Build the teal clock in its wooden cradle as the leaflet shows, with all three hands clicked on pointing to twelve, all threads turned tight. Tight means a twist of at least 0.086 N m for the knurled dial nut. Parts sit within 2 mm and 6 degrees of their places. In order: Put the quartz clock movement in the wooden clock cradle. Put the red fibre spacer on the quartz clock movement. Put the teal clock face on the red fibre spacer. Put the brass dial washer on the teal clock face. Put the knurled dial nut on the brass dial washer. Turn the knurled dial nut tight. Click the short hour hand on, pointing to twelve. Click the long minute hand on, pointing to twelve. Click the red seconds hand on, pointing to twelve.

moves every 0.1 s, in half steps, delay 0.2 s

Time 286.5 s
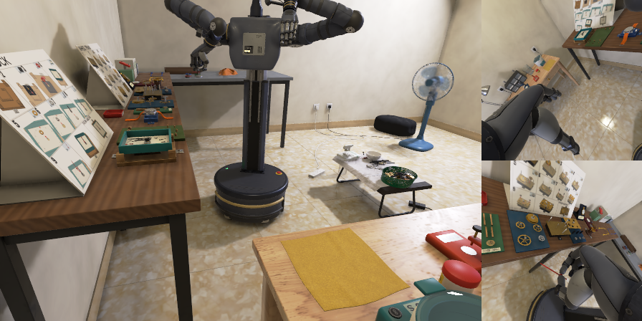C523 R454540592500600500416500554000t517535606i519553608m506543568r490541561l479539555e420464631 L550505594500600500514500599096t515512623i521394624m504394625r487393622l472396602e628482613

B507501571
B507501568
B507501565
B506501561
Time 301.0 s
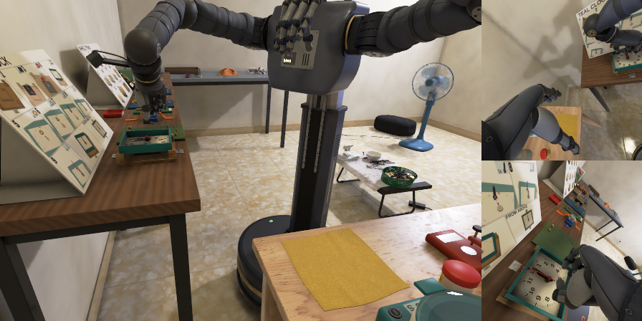C523 R438552438500600500476500597011t517528606i518566608m507543574r490540566l479539559e454481488 L527505415500600500568500573096t515512623i521394624m504394625r487393622l472396602e605481386

R557466515
R543478512
R529484509
hold
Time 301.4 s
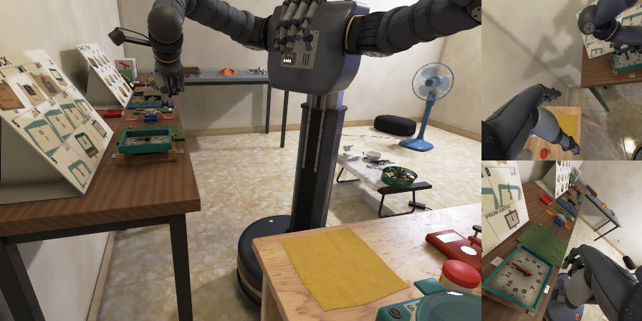C523 R450543441499600500476500597011t517528606i518566608m507543574r490540566l479540559e453474491 L527505416500600500568500573096t515512623i521394624m504394625r487393622l472396602e605481386

R504498500
hold
hold
hold
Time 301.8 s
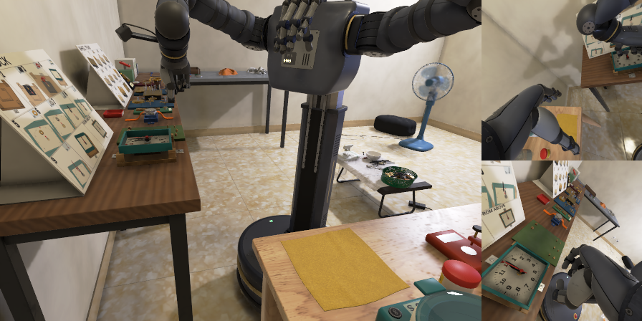C523 R452542442500600500476500597011t517528606i518566608m507543574r490540566l479540559e453473492 L527505416500600500568500573096t515512623i521394624m504394625r487393622l472396602e605481386

hold
hold
hold
hold
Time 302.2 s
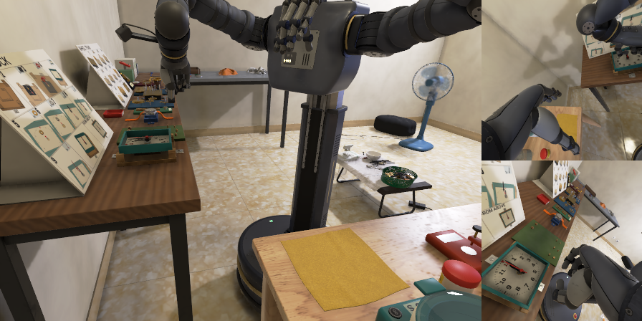C523 R452542442500600500476500597011t517528606i518566608m507543574r490540566l479540559e453473491 L527505415500600500568500573096t515512623i521394624m504394625r487393622l472396602e605481386

hold
hold
hold
hold
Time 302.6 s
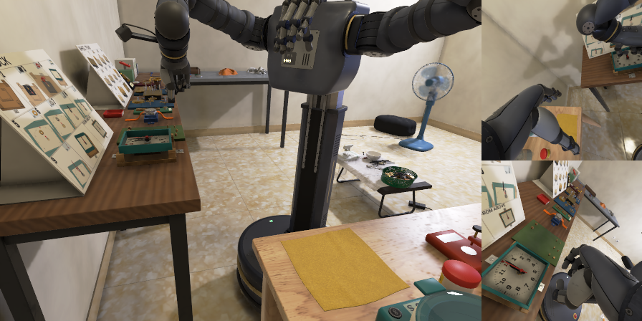C523 R452542442500600500476500597011t517528606i518566608m507543574r490540566l479540559e453473491 L527505416500600500568500573096t515512623i521394624m504394625r487393622l472396602e605481386

done
